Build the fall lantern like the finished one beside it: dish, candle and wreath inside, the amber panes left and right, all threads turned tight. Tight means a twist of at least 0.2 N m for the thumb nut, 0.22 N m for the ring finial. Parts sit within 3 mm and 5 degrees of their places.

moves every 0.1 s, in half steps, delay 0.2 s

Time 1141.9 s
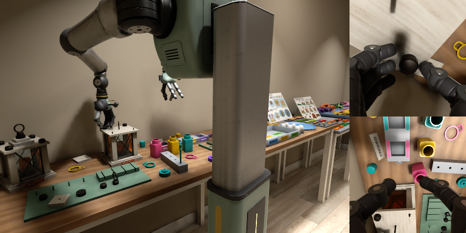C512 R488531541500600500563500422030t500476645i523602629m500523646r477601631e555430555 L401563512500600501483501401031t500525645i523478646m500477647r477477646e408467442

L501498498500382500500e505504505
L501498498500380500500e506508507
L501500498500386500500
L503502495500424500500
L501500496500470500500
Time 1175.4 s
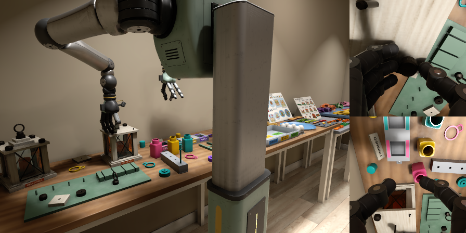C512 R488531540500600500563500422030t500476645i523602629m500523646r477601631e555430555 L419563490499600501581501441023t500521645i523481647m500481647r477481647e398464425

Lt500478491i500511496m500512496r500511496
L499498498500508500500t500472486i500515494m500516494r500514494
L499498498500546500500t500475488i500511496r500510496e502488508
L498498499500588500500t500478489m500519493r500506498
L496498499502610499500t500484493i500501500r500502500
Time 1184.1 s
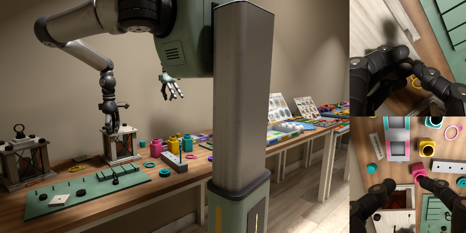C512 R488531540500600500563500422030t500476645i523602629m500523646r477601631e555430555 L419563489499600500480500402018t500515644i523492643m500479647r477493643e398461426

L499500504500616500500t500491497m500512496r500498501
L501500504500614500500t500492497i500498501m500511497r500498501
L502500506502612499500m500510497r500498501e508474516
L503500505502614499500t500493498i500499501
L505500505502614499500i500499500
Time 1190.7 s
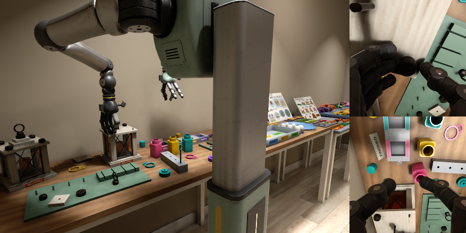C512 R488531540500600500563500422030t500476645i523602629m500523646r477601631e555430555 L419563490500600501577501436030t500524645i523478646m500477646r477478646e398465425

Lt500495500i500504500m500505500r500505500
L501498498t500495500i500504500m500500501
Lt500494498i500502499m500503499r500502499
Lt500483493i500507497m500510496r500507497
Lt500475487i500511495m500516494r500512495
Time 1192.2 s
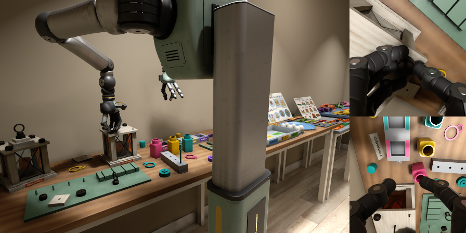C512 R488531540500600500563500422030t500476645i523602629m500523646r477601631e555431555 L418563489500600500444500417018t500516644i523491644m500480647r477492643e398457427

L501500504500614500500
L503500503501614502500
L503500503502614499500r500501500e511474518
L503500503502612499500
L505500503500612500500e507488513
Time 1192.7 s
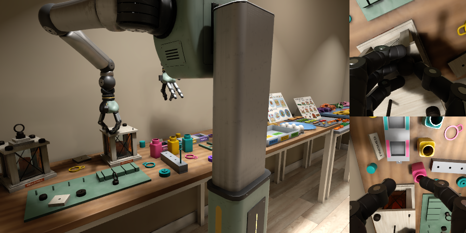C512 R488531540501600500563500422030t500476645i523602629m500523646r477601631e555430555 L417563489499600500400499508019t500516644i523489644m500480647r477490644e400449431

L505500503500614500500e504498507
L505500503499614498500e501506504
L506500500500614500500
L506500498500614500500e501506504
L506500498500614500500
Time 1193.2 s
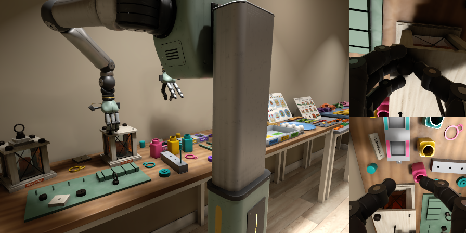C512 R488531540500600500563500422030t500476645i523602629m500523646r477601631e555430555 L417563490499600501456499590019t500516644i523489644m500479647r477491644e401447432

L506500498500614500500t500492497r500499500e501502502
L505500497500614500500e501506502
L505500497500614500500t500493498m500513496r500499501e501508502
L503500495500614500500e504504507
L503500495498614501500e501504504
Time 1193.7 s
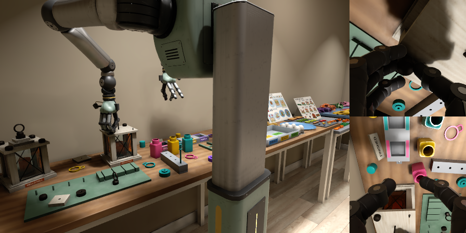C512 R488531540500600500563500422030t500476645i523602629m500523646r477601631e555430555 L418563490499600501556500583019t500516644i523489644m500479647r477491644e401447432

L503500495498612501500
L501502496500614500500
L501500496500612500500
L499500496500588500500t500493498m500512497r500499500
L499500496500542500500t500494498i500499501
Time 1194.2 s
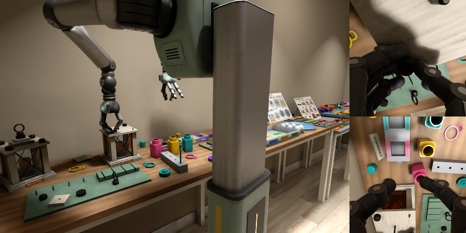C512 R489531540500600500563500422030t500476645i523602629m500523646r477601631e555430555 L419563490499600501600501493019t500516644i523489644m500480647r477490645e402444434

Lm500511497
L499502496500502500500t500494498
Lt500495498i500499500
Lr500499500
Lt500497499m500505498
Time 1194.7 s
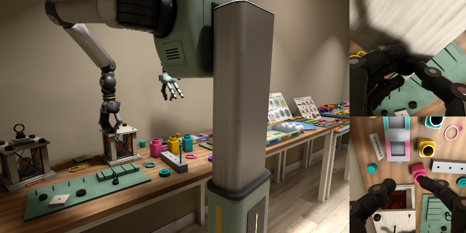C512 R488531540500600500563500422030t500476645i523602629m500523646r477601631e555430555 L419563490500600501596501474019t500517644i523488645m500480647r477489645e403443434

L498500499500504500500t500499500i500501500m500500501r500501500
L498500499500506500500t500501500i500499500m500499500r500499500
L498500499501506502500m500499500
L497500497501480502500t500501500i500498500m500499499r500498500
L499498496500434500500t500501500i500498500m500498500r500498500
L499498498500398500500t500505500i500494500m500495500r500494500e491520490
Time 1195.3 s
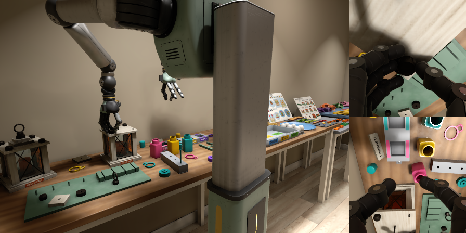C512 R489531540500600500563500422030t500476645i523602629m500523646r477601631e555430555 L418563490499600501597501475023t500519645i523487645m500479647r477488645e403443434

L499498498500388500500t500506500i500492501m500496500r500491501
L499498498500388500500t500507500i500492501m500498499
L501498498500386500500t500503500m500501499r500494501
L502498499501386502500
L503498497501386502500t500499500r500498501
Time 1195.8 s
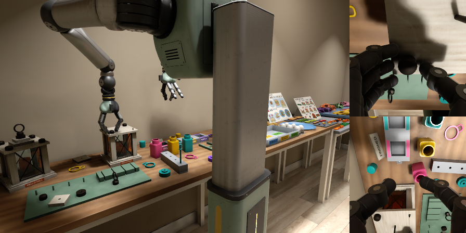C512 R488531540500600500563500422030t500476645i523602629m500523646r477601631e555430555 L418563490500600501573500568032t500525645i523479646m500475647r477479646e400450430

L501500498500388500500m500501500
L501500498500388500500e495524495
L501498498500386500500
L501498498500386500500
L499500498500388500500
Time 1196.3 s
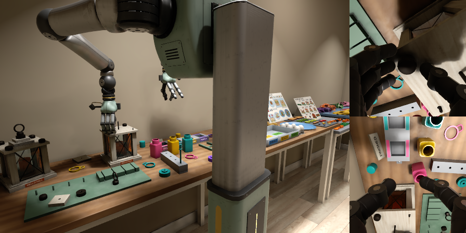C512 R488531540500600500563500422030t500476645i523602629m500523646r477601631e555430555 L418563490500600501476499597030t500525645i523478646m500477646r477477647e398457427

L502498499501386502500
L502498499501386502500e501522498
L501498498500386500500
L501500498500386500500e499514498
L501502498500388500500e501504502
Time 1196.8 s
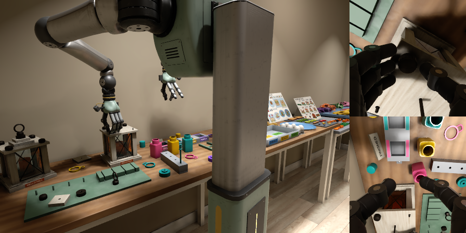C512 R488530541500600500563500422030t500476645i523602629m500523646r477601631e555429555 L418563490499600501404499527030t500525645i523478646m500477646r477477647e398463425

L501496498500388500500e501504502
L501496498502388499500e501496504
L503502495500386500500e502498506
L500496500500386500500e502498506
L501498498500388500500e501502504
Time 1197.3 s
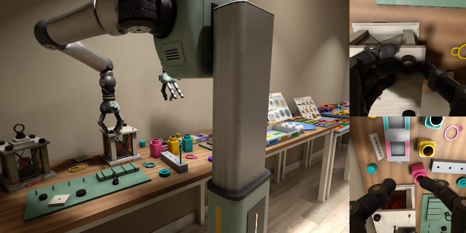C512 R488531540500600500563500422030t500476645i523602629m500523646r477601631e555431555 L418563490499600501429500430030t500525645i523478646m500477646r477477647e398463425

L502496499500388500500
L501498498500386500500e502502501
L501500496500384500500e503500503
L502500499502386501500
L501504498500386500500e501524498
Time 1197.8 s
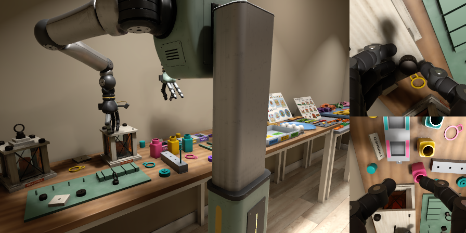C512 R488530540500600500563500422030t500476645i523602629m500523646r477601631e555430555 L418563490500600501525501403030t500525645i523478646m500477646r477477647e398464425

L499500498500414500500
L501498498500458500500
hold
hold
hold
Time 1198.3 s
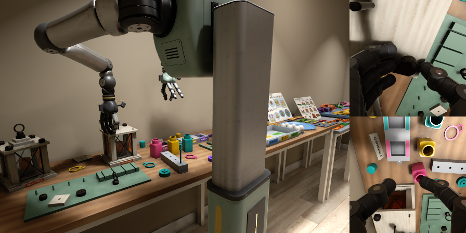C512 R488531540500600500563500422030t500476645i523602629m500523646r477601631e555430555 L418563490500600501576501435030t500525645i523478646m500477646r477477647e398467424

Lt500497500i500502500m500503500r500504500
Lt500495500i500504500m500504500r500505500
Lm500504500r500505500
Lt500495500i500504500m500504500r500505500
Lt500498500i500504500m500504500
Lt500499500i500501501m500499500r500501500
Lt500488496i500504499m500506498r500505498
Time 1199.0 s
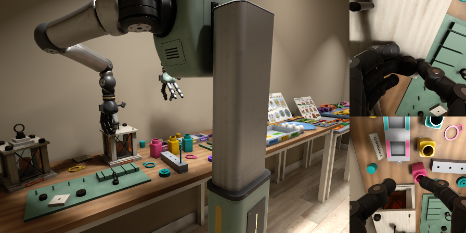C512 R488531540500600500563500422030t500476645i523602629m500523646r477601631e555430555 L418563490500600501576501435022t500521645i523482646m500480647r477483647e398467424

Lt500478490i500509497m500511496r500510496
L499498498500524500500t500474487i500511495m500514495r500512495
L499498498500568500500t500479490i500507497r500508497
L498500499501600502500t500482492i500504499m500516495e500476508
L498500501502612499500t500487495i500500501
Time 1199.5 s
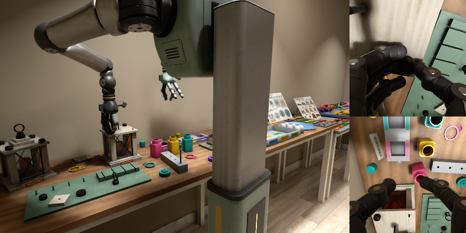C512 R489531540500600500563500422030t500476645i523602629m500523646r477601631e555430555 L419563489500600500560500420017t500514643i523492643m500479647r477494643e398467424

L499498502502612499500t500489496i500499501m500517495r500499501
L499500502500612500500t500490496i500498501m500516495r500498501e504478515
L501500502500612500500t500491497i500498501m500513496r500497502
L501500504500614500500t500492497i500497501m500510497
Re494500502 L501500504500614500500t500493497i500497501m500512496r500497501e506476515
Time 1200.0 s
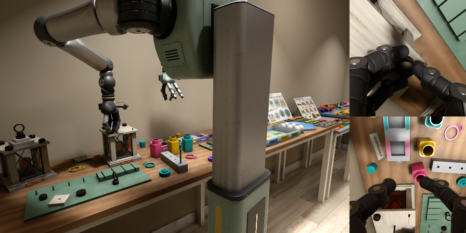C512 R488531540501600500563500422030t500476645i523602629m500523646r477601631e555431554 L418563489500600500463500407018t500515644i523492644m500479647r477494643e398460426

L503500503502614499500t500493498i500497501m500511497
L503502503502614499500t500494498m500510497r500498501e508474516
L503500503500614500500t500492497
L505500503500612500500m500510497
L505500503500614500500
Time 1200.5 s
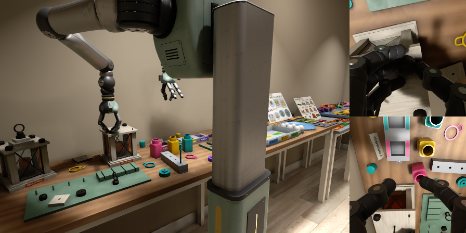C512 R488531540501600500563500422030t500476645i523602629m500523646r477601631e555431555 L417563489499600501401499485019t500517644i523488645m500480647r477491645e399453429

L505500503500612500500e511470518
L506502500500614500500e511480518
L506500500499614498500e504492507
L506500500499612498500e504500507
L506502500500614500500e501502504
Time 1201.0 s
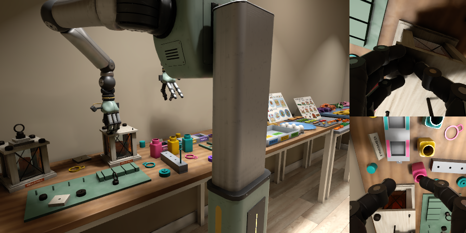C512 R488531540500600500563500422030t500476645i523602629m500523646r477601631e555431555 L417563490499600501438499578019t500517644i523488645m500480647r477490645e401447432

L508500498500612500500e501510504
L508500498500612500500i500501500m500512497r500501500e501502502
L507502496500614500500e501504502
L505500497500614500500e504502507
L505500497498614499500e501504504
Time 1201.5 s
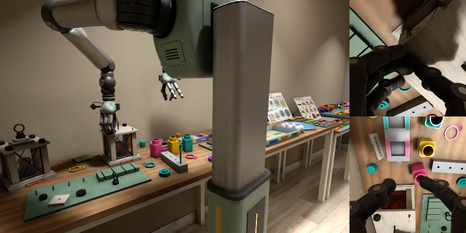C512 R488531540501600500563500422030t500476645i523602629m500523646r477601631e555431555 L418563490499600501535499594019t500516644i523489645m500479647r477491645e401447432

L505502495499614498500
L505502495500614500500t500494499i500499500e501506502
L503500495500612500500m500510497
L503500495500614500500t500495499r500499500
L501500496500588500500t500496499i500499500
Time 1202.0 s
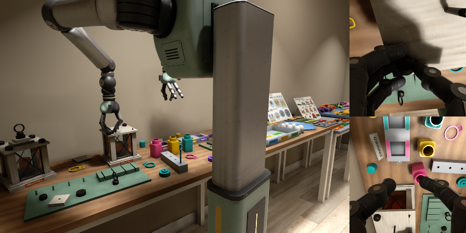C512 R488531540500600500563500422030t500476645i523602629m500523646r477601631e555431555 L418563490500600501599500516019t500516644i523489645m500479647r477491645e401447432

L501502496500544500500t500497499i500498500m500509497r500498500
L501502498500512500500t500498499
Li500498501m500508498
Lt500497499m500511496
L501500498500500500500t500498499i500500501m500505498
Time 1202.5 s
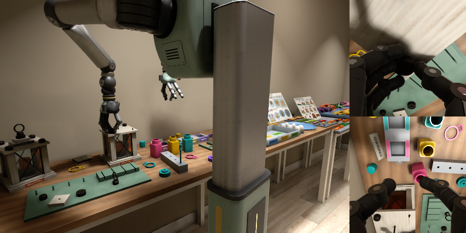C512 R488531540500600500563500422030t500476645i523602629m500523646r477601631e555431555 L418563490500600501597501476020t500517644i523487645m500479647r477489645e402444434

L499500498500504500500t500499500i500501499m500499500
L499500498500506500500t500501500i500501499
L499500498500508500500i500499499m500499500r500499500
L499500496501480502500t500501500m500499500r500498500
L499498496501430502500t500501500i500497500m500498500
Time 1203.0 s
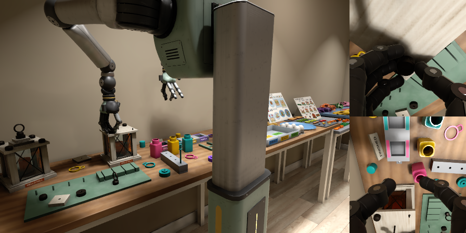C512 R489531540500600500563500422030t500476645i523602629m500523646r477601631e555431555 L418563490500600501596500471022t500518645i523487645m500478647r477489645e403444434

L499498498500394500500t500506500i500495500m500495500r500494500
L499498498500384500500t500507500i500494501m500496500r500491501
L501498498500384500500i500494501m500498499r500491501
L503498497502384499500t500503500i500495501m500501499r500493501
L501498498500382500500i500497501m500503500
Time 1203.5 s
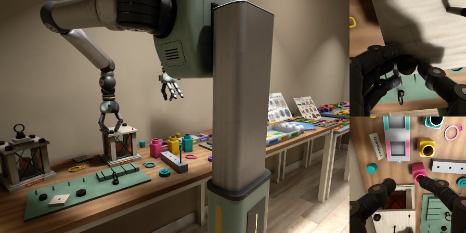C512 R488531540500600500563500422030t500476645i523602629m500523646r477601631e555431555 L418563490499600500583500555032t500524645i523481645m500474647r477481646e400450430

L501500498500384500500i500498501
L502500499500382500500e497524497
L501500498500382500500m500501500
L499498498500382500500
L501498498500384500500
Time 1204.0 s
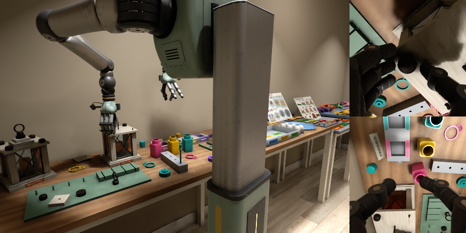C512 R488531540500600500563500422030t500476645i523602629m500523646r477601631e555431555 L418563490500600501488499599030t500525645i523477647m500477647r477478646e398458427

L501498498500382500500
L501498498500382500500
L501498498500382500500e502520499
L502498499500384500500e503498510
L502500499500382500500
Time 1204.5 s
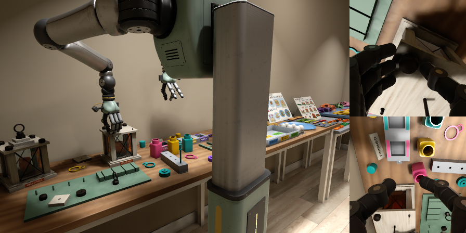C512 R488531540500600500563500422030t500476645i523602629m500523646r477601631e555431555 L418563490500600501407499536030t500525645i523477647m500477647r477478646e397465424

L501500498500382500500e502498508
L501498498500410500500
L501498498500456500500
hold
hold
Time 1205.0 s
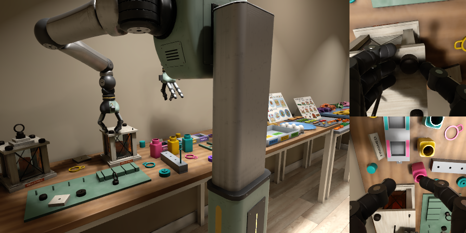C512 R488531540500600500563500422030t500476645i523602629m500523646r477601631e555431555 L418563490500600501411500454030t500525645i523477647m500477647r477478646e398464425

hold
Lt500497500i500503500m500504500r500503500
Lt500495500i500505500m500506500r500504500
Li500505500
Lt500495500i500505500m500506500r500504500
Lt500501500i500504500r500504500
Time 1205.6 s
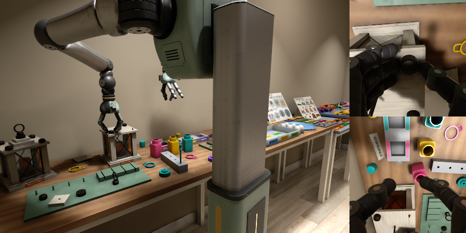C512 R488531540500600500563500422030t500476645i523602629m500523646r477601631e555431555 L418563490500600501412500453023t500522645i523481647m500481647r477481646e398464425

Lt500494498i500503499m500504499r500502500
Lt500482493i500508497m500510496r500507498
Lt500472486i500512494m500515493r500512495
L501500498500526500500t500474488i500510496r500510496e502490508
L502500499500570500500t500477490i500507498m500517494r500507498
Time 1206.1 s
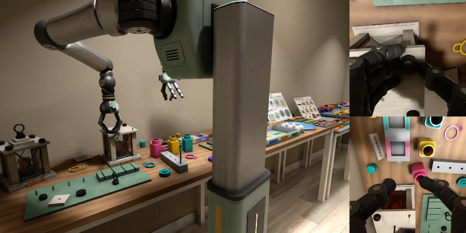C512 R488531540500600500563500422030t500476645i523602629m500523646r477601631e555431555 L418563490499600501412500453018t500518644i523489644m500482647r477488645e397464425

L502500501500604500500t500483493i500502500m500520493r500502500
L504500501500616500500t500486495i500500501r500500501
Re496502501 L506500500500616500500t500489496i500498501m500517495r500498501e506474515
L506502500500616500500t500491497i500497502m500516495r500497501
L506502498500620500500t500493497i500496501m500514495r500496501
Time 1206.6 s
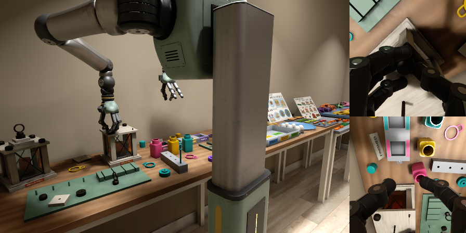C512 R488531540500600500563500422030t500476645i523602629m500523646r477601631e556431555 L417563490499600501407499537018t500515643i523495643m500479648r477494643e398458427

L506502498500618500500t500494498i500496501m500513496r500496501
L505502497499616498500t500496498i500496501m500512496r500496501e508472516
L503500497499618498500m500515495
L503502497500620500500t500493498i500499501r500499501
L503502497501618502500t500490497i500501500m500516495r500501500
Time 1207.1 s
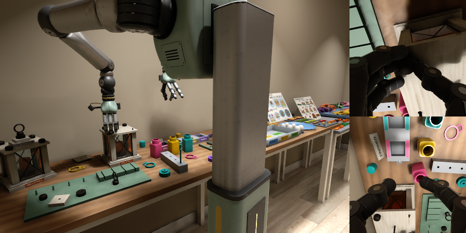C512 R488531540500600500563500422030t500476645i523602629m500523646r477601631e555431555 L418563490500600501489499599019t500517644i523490644m500480647r477489644e400451430

L503500497500616500500t500489496i500502499r500502499e507490513
L501500498498614501500t500489496i500503499m500517494r500503499e504498509
L501502496500616500500e501502502
L501502496500618500500t500491497i500501500r500501500
L501500496500614500500i500499501m500516495r500499501
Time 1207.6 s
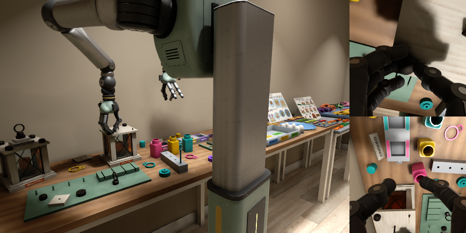C512 R488531541500600500563500422030t500476645i523602629m500523646r477601631e555431555 L418563490499600501583500556018t500516644i523492644m500480647r477491644e401447432

L501500496500616500500t500493498m500514496
L502502493500592500500
L500504494500548500500t500495498i500499500m500512496r500499500
L500504492t500496499i500498501m500511497r500498501
Lt500497499m500510497
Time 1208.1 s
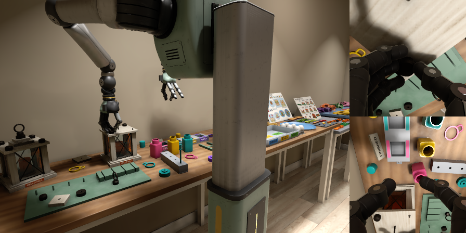C512 R489531541500600500563500422030t500476645i523602629m500523646r477601631e555431555 L418563491500600501597501476017t500516644i523491645m500482647r477490645e403442434

Li500498501r500498501
Lt500498500i500499500m500505499r500499500
Lt500499500i500501499m500501500r500501499
Lt500500499i500501499m500499500r500501499
Lt500500499i500500499r500500499
Lt500501500i500499500m500499500r500499500
Lt500501500i500498500r500498500
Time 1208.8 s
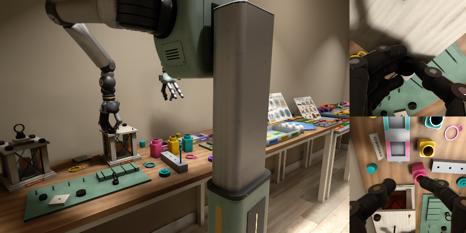C512 R489531541500600500563500422030t500476645i523602629m500523646r477601631e555431555 L418563490500600501597501475020t500517644i523490645m500480647r477489645e403442434

Lt500505501i500494501m500496500r500494501
Lt500507500i500490501m500496499r500491501
Lt500508501i500491502r500492502
Lt500505500i500493501m500500499r500494501
Lt500501501i500496501m500502500
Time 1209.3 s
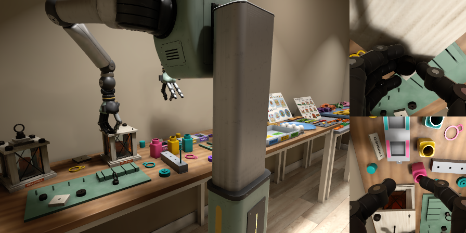C512 R488531540500600500563500422030t500476645i523602629m500523646r477601631e555431555 L418564490500600501597500475028t500522644i523483645m500476647r477483645e403443434

hold
L501496498r500499500
L501492498
L501492498500476500500
L502496499500432500500
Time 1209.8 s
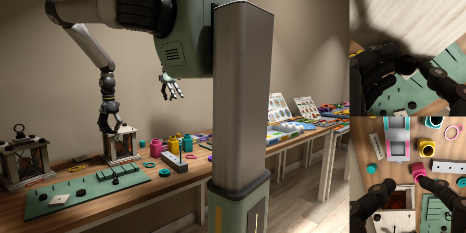C512 R488531540500600500563500422030t500476645i523602629m500523646r477601631e555431555 L418563490500600501597500475029t500524645i523478646m500477647r477478646e403442434

L502500499500402500500
L502500499500394500500
L499498498500392500500
L499498498500390500500
L499500498500392500500e494522493
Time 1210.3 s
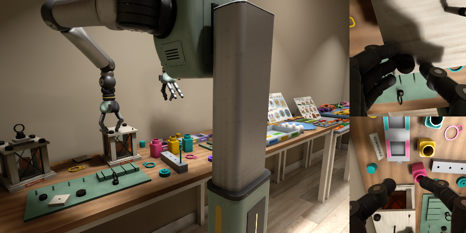C512 R488531540500600500563500422030t500476645i523602629m500523646r477601631e555431555 L418563490500600501583500555029t500524645i523478646m500478647r477478646e400449431

L500500500500390500500
L500498500500392500500
L499498498500392500500
L497498497500392500500
L497500497500390500500
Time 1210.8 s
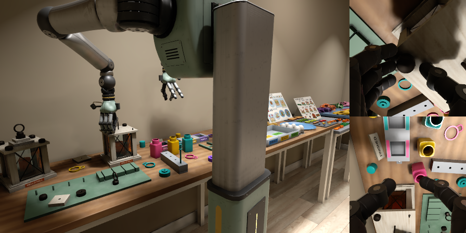C512 R488531540500600500563500422030t500476645i523602629m500523646r477601631e555431555 L418563490500600501497499600029t500524645i523478646m500478647r477478646e398455428

L498500494500392500500
L500498494500390500500e498520494
L500498494500390500500
L500498494500390500500
L504500493500390500500
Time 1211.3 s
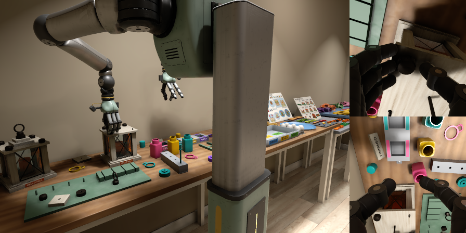C512 R488530540500600500563500422030t500476645i523602629m500523646r477601631e555430555 L417563490499600501413499550029t500524645i523478646m500478647r477478646e397462425

L507498494500390500500e501504502
L507498494500392500500e502496506
L507498494500392500500e501498504
L509500496500390500500e502496508
L510502497500388500500e503508505
